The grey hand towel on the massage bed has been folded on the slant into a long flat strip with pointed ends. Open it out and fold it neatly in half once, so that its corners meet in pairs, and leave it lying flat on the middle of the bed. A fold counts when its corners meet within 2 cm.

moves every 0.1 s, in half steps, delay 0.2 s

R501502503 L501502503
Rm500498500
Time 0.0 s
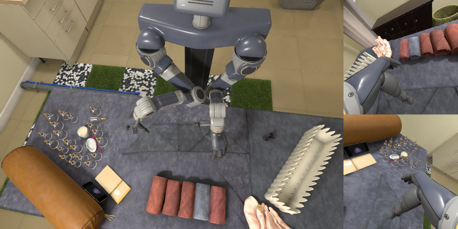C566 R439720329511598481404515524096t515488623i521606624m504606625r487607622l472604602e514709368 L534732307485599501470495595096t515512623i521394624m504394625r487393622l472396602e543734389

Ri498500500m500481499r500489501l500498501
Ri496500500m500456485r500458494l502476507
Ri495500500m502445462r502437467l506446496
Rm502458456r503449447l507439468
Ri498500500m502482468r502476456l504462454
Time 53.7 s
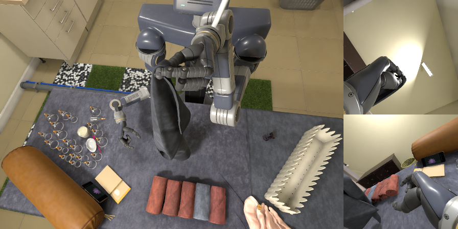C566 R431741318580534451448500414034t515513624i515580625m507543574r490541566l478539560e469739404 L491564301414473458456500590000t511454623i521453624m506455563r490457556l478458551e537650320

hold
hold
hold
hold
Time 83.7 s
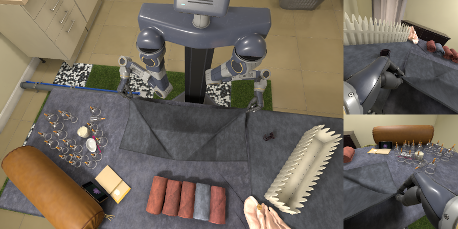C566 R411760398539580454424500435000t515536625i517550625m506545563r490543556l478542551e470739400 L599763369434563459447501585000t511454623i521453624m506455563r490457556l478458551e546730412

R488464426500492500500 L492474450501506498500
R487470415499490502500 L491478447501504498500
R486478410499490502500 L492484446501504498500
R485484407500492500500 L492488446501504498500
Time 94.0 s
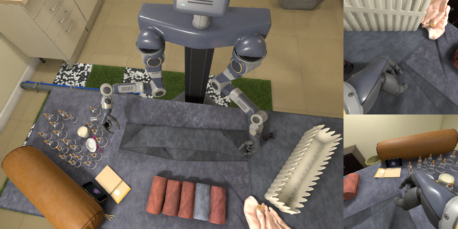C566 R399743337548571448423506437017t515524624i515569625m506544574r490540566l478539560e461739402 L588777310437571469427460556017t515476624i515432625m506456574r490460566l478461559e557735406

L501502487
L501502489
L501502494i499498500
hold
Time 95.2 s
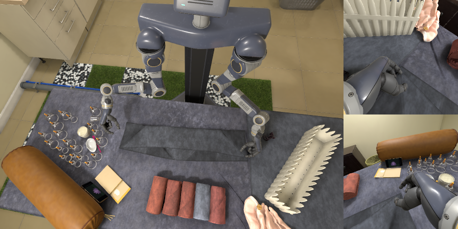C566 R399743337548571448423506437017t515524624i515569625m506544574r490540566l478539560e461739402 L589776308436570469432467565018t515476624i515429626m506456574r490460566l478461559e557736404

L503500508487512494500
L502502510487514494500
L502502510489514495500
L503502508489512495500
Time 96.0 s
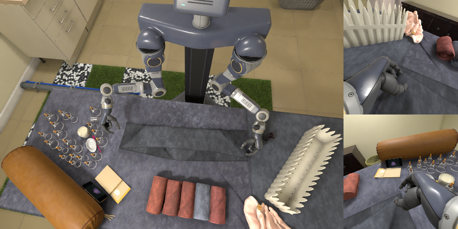C566 R399743337548571448423506437017t515524624i515569625m506544574r490540566l478539560e461739402 L590776311436570468444485581017t515476624i515431625m506456574r490460566l478461559e556735405

L500506504495506497500
L500506504495506497500
L501508503495506497500
L501508503495506497500
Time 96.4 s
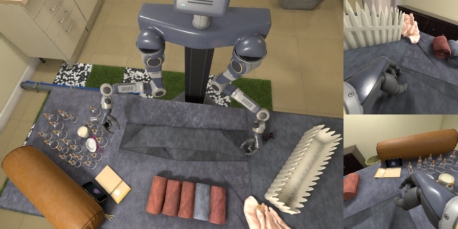C566 R399743337548571448423506437017t515524624i515569625m506544574r490540566l478539560e461739402 L590777312435569468448490585017t515476624i515431625m506456574r490460566l478461559e556735405

L500508504493506497500
L500508504493506497500
L500510504495506497500
L500510504495506497500
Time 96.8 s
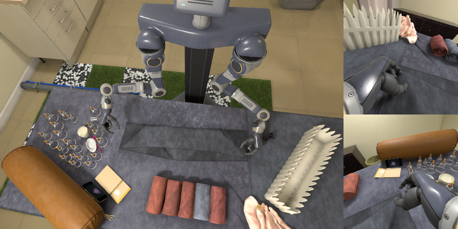C566 R399743337548571448423506437017t515524624i515569625m506544574r490540566l478539560e461739402 L590778312435569468452495587017t515476624i515431625m506456574r490460566l478461559e556735405

L500510504495506497500
hold
hold
hold
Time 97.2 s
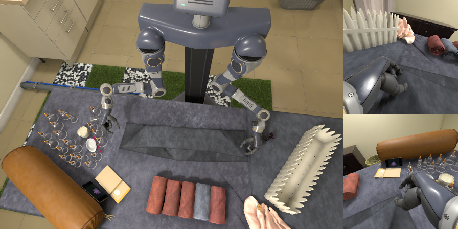C566 R399743337548571448423506437017t515524624i515569625m506544574r490540566l478539560e461739402 L590779313435569468455500589017t516475624i515430625m506456574r490460566l478461559e556735404

L499508497
L498508495t498501500i500501500
L499508493t498500500
L500508491
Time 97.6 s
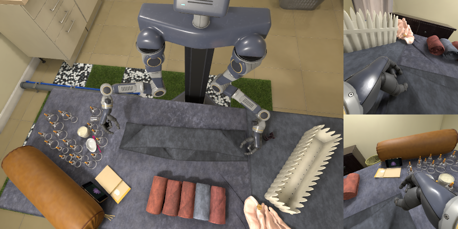C566 R399743337548571448423506437017t515524624i515569625m506544574r490540566l478539560e461739402 L590779313435569468456501590017t516476624i515431625m506456574r490460566l478461559e556736404

L499508488t497499500
L498508490i499498500
L500508491t497498500
L500508491t496497500
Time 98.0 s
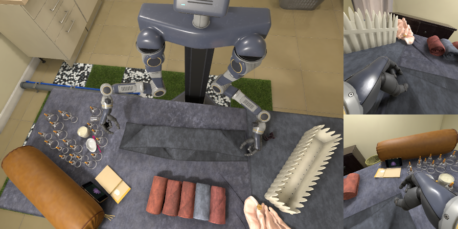C566 R399743337548571448423506437017t515524624i515569625m506544574r490540566l478539560e461739402 L590779311435569468456500590018t516478625i515432625m506456574r490460566l478461559e557736403

L499508493i499497500
Lt496496499
Lt496495499
Lt495495499i499498501
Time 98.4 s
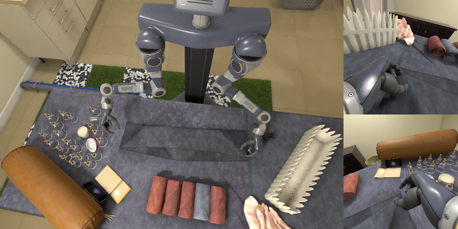C566 R399743337548571448423506437017t515524624i515569625m506544574r490540566l478539560e461739402 L590779309435569468456500590019t516478625i515431625m506456574r490460566l478461559e558736402

Lt497495499i500501501
Lt499494499i501502500m500500499
L499508502t499490498i501507499m500500497r500500498l501499498
Lt500487497i501511497r500500497
Lm500500497l501499497
Lt499493498i500507498m500500497r500500497
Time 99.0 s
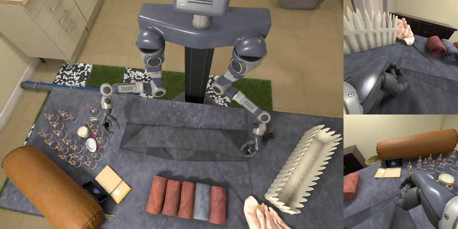C566 R399743337548571448423506437017t515524624i515569625m506544574r490540566l478539560e461739402 L590779309435569468456500590012t517472624i516433625m506456573r490459565l479461559e558736402

Lt499496499m500500497r500500497l500500498
Li500502500m500500497l500500498
Lt499497500i500502500m500500497r500500497l500500498
L502502501i500502500m500500497l500499498
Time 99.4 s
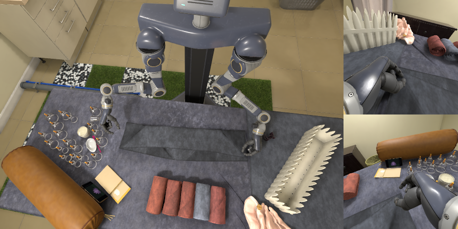C566 R399743337548571448423506437017t515524624i515569625m506544574r490540566l478539560e461739402 L590779309435569468456500590000t517461621i516444622m507456569r490459562l479460556e558736402

Lt499497500i500502500m500500497r500499497l500499498
Lt499497500i500503500m500500497r500499497l500499498
Lt499497499m500499498l500499498
Lt499496499i500503499m500499498r500499498l500499498
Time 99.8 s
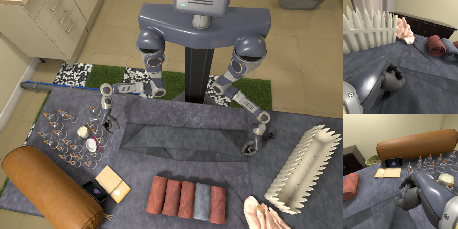C566 R399743337548571448423506437017t515524624i515569625m506544574r490540566l478539560e461739402 L590779309435569468456500590000t517459622i517446623m507456565r490459558l478459553e558736402

Lt499495499i501504499
Lr500498499
hold
Lt499495498i500505498
Lt498505502i499497502m499501512r500503510l501503509
Lt498502501i499497501m499501511
Lt499498499i500502499m500500507r500502506l501502505
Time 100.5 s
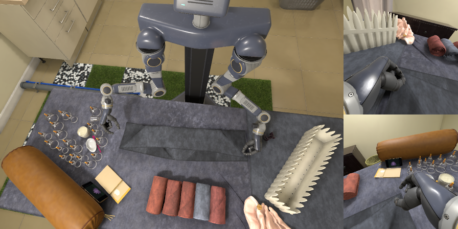C566 R399743337548571448423506437017t515524624i515569625m506544574r490540566l478539560e461739402 L590779309435569468456500590000t517458622i517446623m507455563r490457556l478458551e558736402

Lt499492497i501507497m500500497r500499498l500499498
Lm500500497r500500497l501500497
Lt499493498m500500497r500500497l501500497
Lm500500497r500500497l501499498
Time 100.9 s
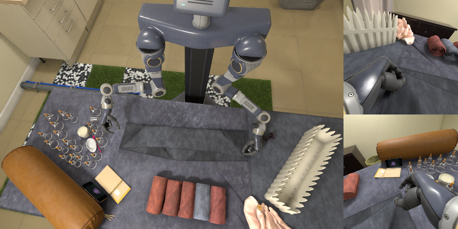C566 R399743337548571448423506437017t515524624i515569625m506544574r490540566l478539560e461739402 L590779309435569468456500590000t517458623i517446624m506456572r490460563l479461557e558736402

Lt498503502i499497502m500500505r500500505l500500504
Lt498501502i500499502
Lt498500501i500500501
Lt498498501i500503501
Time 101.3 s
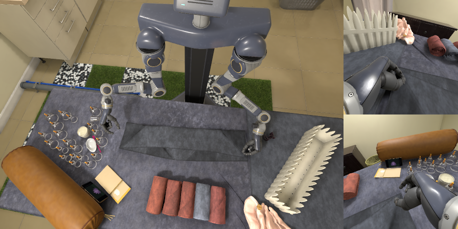C566 R399743337548571448423506437017t515524624i515569625m506544574r490540566l478539560e461739402 L590779309435569468456500590000t517458623i516446624m506456569r491460561l479460555e558736402

Lt498496500i500504500
Li500505499
Lt498495499i501507498
Lt498496498m500500499r500500499
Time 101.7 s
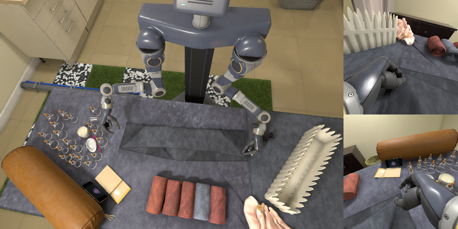C566 R399743337548571448423506437017t515524624i515569625m506544574r490540566l478539560e461739402 L590779309435569468456500590000t517457625i516446626m506456575r490460566l479461560e558736402

Lt499492497i502511497m500500497r500500498l500500498
Lt499487495i502515495r500500497
Lm500500497r500500497l501500497
Lt499487495i502513495m500500497r500500497
Lm500500497r500500497l501500497
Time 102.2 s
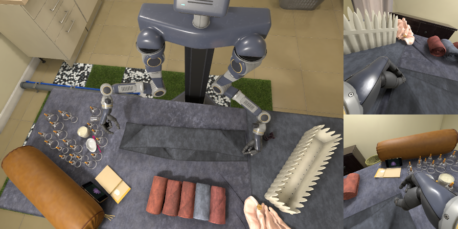C566 R399743337548571448423506437017t515524624i515569625m506544574r490540566l478539560e461739402 L590779309435569468456500590000t517458625i516448626m506456572r490460565l479461558e558736402

Li502513495m500500497r500500497
Lt499485495i502514495m500500497r499500497l500500498
L502502501500500500500m500500497r499500497l500500498
Lm500500497l500500498
Lm500500497r500499498l500499498
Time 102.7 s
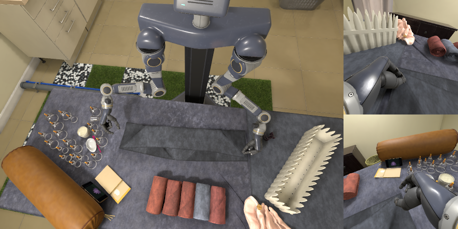C566 R399743337548571448423506437017t515524624i515569625m506544574r490540566l478539560e461739402 L590779309436569468456500590000t517458625i517449625m506456567r490460560l479461554e558736402

hold
Lm500499498r500499499l500499499
Lr500499499l500499499
Lr500499499
Lr500499499l500499499
Lr500499499
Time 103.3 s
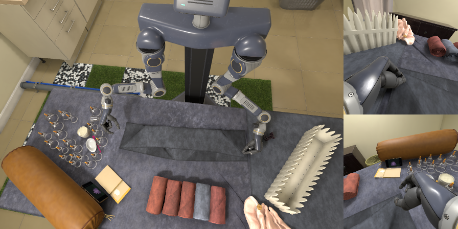C566 R399743337548571448423506437017t515524624i515569625m506544574r490540566l478539560e461739402 L590779309436569468456500590000t517459625i517449625m506455563r490459557l478459551e558736402

Lr499498499
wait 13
L500496500
L500488500
L498482499
L500484500
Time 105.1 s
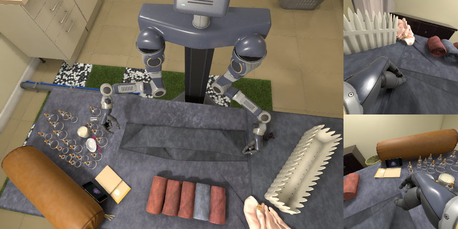C566 R399743337548571448423506437017t515524624i515569625m506544574r490540566l478539560e461739402 L590778309436569468455500590000t516459625i517449625m506455563r489457556l478458551e558736402

L500492500
Lt499497499i500501500m500500501r500501501l500500501
Lt499499499i500499500m500501505r500502505l501502504
Lt499498498i500501499m500501507r500502506l501502506
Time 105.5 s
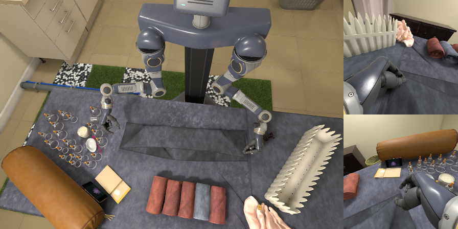C566 R399743337548571448423506437017t515524624i515569625m506544574r490540566l478539560e461739402 L590775309436569468456500590000t516459625i517449625m506455563r489457556l478458551e558736402

Lt500496498i501503499m500501507r500501506
Lt499497499i501500500l500501503
Lt499497499i500499500m500500503r500501503l500500502
Lm500500502l500500502
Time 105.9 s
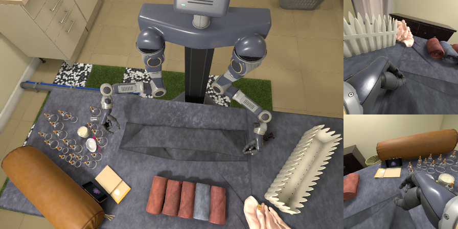C566 R399743337548571448423506437017t515524624i515569625m506544574r490540566l478539560e461739402 L590775309436569468456500590000t516461625i517450625m506456570r490459562l479460557e558736402

Lm500500502r500500502
Ll501500501
Lm500500501r500500501
hold
hold
hold
hold
hold
hold
hold
hold
Li500498500
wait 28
Le494500493
hold
L502498510500498500500e486498496
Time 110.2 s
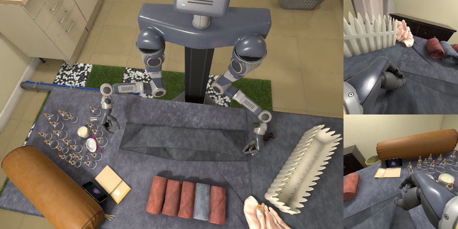C566 R399743337548571448423506437017t515524624i515569625m506544574r490540566l478539560e461739402 L590775309436569468456500590000t515461625i517449625m506456574r490460566l479461559e558736402

L501492531501494498500
L501488555501488498500
L502486578501484498500
L503488589501484498500
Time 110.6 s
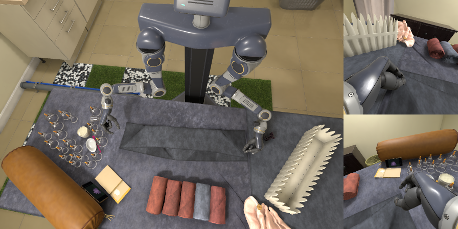C566 R399743336548571449423506437017t515524624i515569625m506544574r490540566l478539560e461739402 L590774312437570467454500589000t515461625i517449625m506456574r490460566l479461559e554735402

L505492595501486498500
L504498592503490499500
L504502581
L507506567500498500500
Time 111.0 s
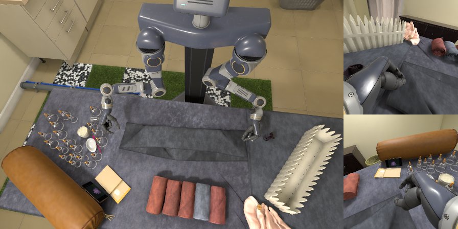C566 R399743337548571448423506437017t515524624i515569625m506544574r490540566l478539560e461739402 L591771330442571460443501582000t515461625i517449625m506456574r490460566l479461559e542729412

L507516556
L505526546
L505528537e497502492
L504524528
